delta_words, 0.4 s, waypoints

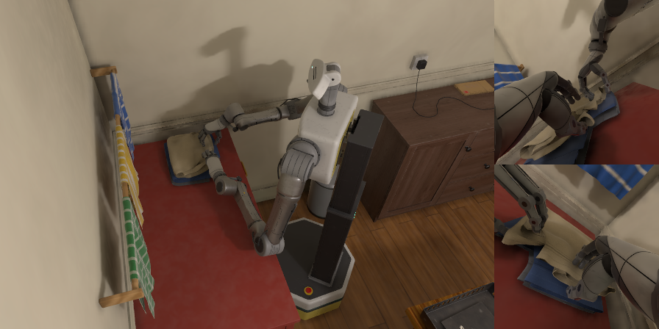R -191 1468 1496, -17 98 -3, -97 -18 -18, 48, tips 13 19 134, 25 83 136, 6 83 135, -11 83 131. L -177 1457 1354, -34 65 68, 29 76 -58, 49, tips 13 -18 134, 25 -84 135, 6 -84 135, -11 -85 132. Base. Camera 2328, 0 74 68, 100 0 0

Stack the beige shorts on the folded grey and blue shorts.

R right 0t500500500i500500500m500500500r500501500 L left 8 up 2 away 8 open 1t499501500i500500500m500500500r500499500 B500500500
